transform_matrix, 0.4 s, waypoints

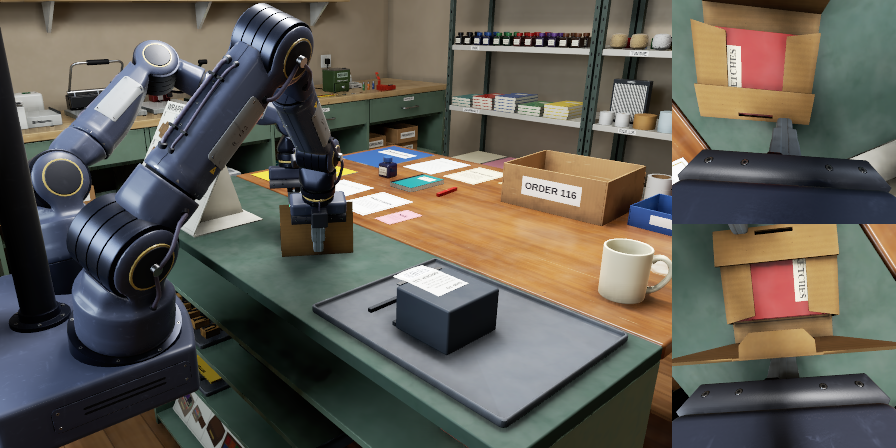R 510 -10 29, 15 25 -96, 86 -51 0, 0. L 559 153 39, -6 -10 -99, -86 51 0, 0. Base. Camera -141 -934 481, 57 75 -34, 79 -61 -2
right matrix: 0.492 0.858 0.152 0.510 0.821 -0.514 0.249 -0.010 0.291 0.002 -0.957 0.029; gripper: 0.000
left matrix: -0.510 -0.858 -0.056 0.559 -0.853 0.513 -0.096 0.153 0.111 -0.001 -0.994 0.039; gripper: 0.000
base: 0.000 0.000 0.000

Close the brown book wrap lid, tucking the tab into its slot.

right matrix: 0.499 0.857 0.130 0.513 0.830 -0.515 0.214 -0.006 0.251 0.001 -0.968 0.017
left matrix: -0.510 -0.858 -0.059 0.559 -0.853 0.513 -0.093 0.153 0.110 0.003 -0.994 0.032
